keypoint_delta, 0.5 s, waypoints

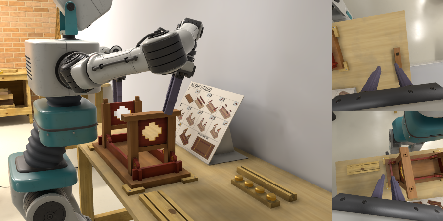R 7 235 1028, -27 96 -5, -18 0 98, 21. L -253 349 1723, 0 100 0, -45 0 89, 49. Base. Camera 494, 0 22 97, 100 -1 0

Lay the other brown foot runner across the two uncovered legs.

R500500500 L513575574498500505503500496 B500500500
